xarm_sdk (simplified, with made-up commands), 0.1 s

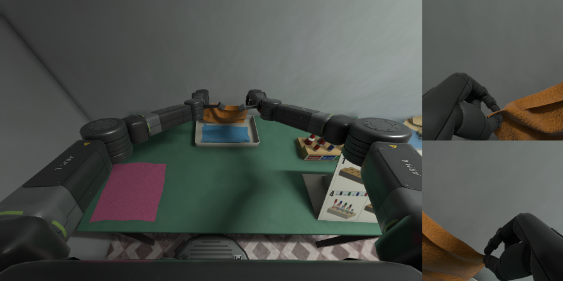R 713 -185 144, 45 9 -89, 89 5 46, 0, tips 16 40 123, 20 53 124, 6 45 62, -10 43 56, -22 42 51. L 714 21 144, 45 -14 -88, -89 0 -45, 0, tips 17 -40 123, 19 -54 124, 6 -45 63, -10 -43 56, -22 -41 51. Base. Head 0 52. Camera 70 -1 677, 61 0 -79, 0 -100 0
right.set_servo_cartesian([713.4, -185.3, 143.8, 152.8, -3.2, 94.7])
right.set_gripper_position(0)
right.move_thumb(15.8, 40.2, 123.1)
right.move_index(20.1, 52.5, 124.4)
right.move_middle(6.4, 44.7, 62.4)
right.move_ring(-9.9, 42.8, 55.8)
right.move_little(-22.0, 41.6, 51.0)
left.set_servo_cartesian([714.5, 20.6, 144.3, -152.9, -7.4, -93.6])
left.set_gripper_position(0)
left.move_thumb(17.4, -39.7, 122.7)
left.move_index(18.8, -53.6, 123.8)
left.move_middle(6.4, -44.8, 62.9)
left.move_ring(-9.9, -43.0, 56.2)
left.move_little(-22.1, -41.3, 51.0)
base.move(0.0, 0.0, 0.0)
head.move(0.1, 51.9)

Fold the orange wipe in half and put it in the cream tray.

right.set_servo_cartesian([707.8, -185.2, 129.8, 153.7, -3.3, 94.7])
right.move_thumb(16.7, 55.7, 116.3)
right.move_index(19.7, 37.1, 117.1)
right.move_middle(6.3, 44.1, 63.2)
right.move_ring(-10.0, 42.2, 55.9)
right.move_little(-21.6, 41.5, 51.7)
left.set_servo_cartesian([708.9, 20.3, 130.4, -153.7, -7.4, -93.5])
left.move_thumb(17.1, -54.5, 116.7)
left.move_index(19.6, -39.8, 117.5)
left.move_middle(6.3, -44.2, 63.5)
left.move_ring(-10.0, -43.1, 56.1)
left.move_little(-21.5, -41.6, 51.6)
base.move(0.0, -0.1, 0.0)
